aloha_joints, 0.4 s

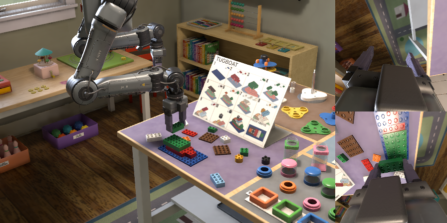R joints -34 10 -14 126 17 -91 57, 228 -211 98, 0 1 -100, -84 -55 0, 63. L joints -33 -2 9 131 19 -99 -27, 233 315 140, 0 0 -100, 0 -100 0, 94. Torso joints 624. Base. Camera -49 -1820 952, 14 89 -44, 99 -17 -3
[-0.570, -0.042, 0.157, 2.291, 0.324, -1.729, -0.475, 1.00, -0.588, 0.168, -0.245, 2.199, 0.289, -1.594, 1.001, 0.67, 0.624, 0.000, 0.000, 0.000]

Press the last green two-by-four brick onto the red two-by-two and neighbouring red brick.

[-0.571, -0.041, 0.157, 2.291, 0.324, -1.729, -0.474, 1.00, -0.509, -0.053, 0.100, 2.090, 0.258, -1.581, 0.635, 0.56, 0.624, 0.000, 0.000, 0.000]
